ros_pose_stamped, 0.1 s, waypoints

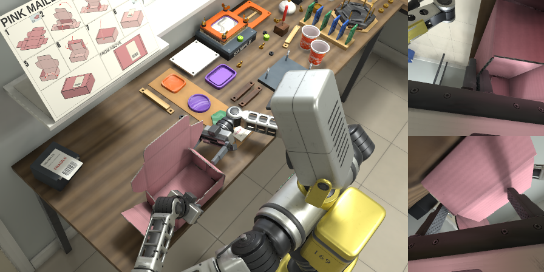R 432 -44 82, -13 99 -6, -91 -9 41, 108. L 327 95 49, -1 -62 -79, 100 2 -3, 3. Base. Camera -56 622 1303, 35 -48 -80, -74 -67 8
right_pose: {position: {x: 0.4316, y: -0.0436, z: 0.0822}, orientation: {x: -0.436, y: 0.585, z: 0.597, w: 0.333}}
right_gripper: {position: 0.1078}
left_pose: {position: {x: 0.3269, y: 0.0949, z: 0.0495}, orientation: {x: 0.658, y: 0.679, z: -0.238, w: 0.222}}
left_gripper: {position: 0.0026}
base: {forward: 0.0000, left: 0.0000, turn_left: 0.000}

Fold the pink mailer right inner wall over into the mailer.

right_pose: {position: {x: 0.4245, y: -0.0317, z: 0.0739}, orientation: {x: -0.452, y: 0.597, z: 0.518, w: 0.413}}
right_gripper: {position: 0.1077}
left_pose: {position: {x: 0.3291, y: 0.0940, z: 0.0484}, orientation: {x: 0.653, y: 0.687, z: -0.232, w: 0.218}}
left_gripper: {position: 0.0000}
base: {forward: -0.0001, left: 0.0000, turn_left: 0.000}
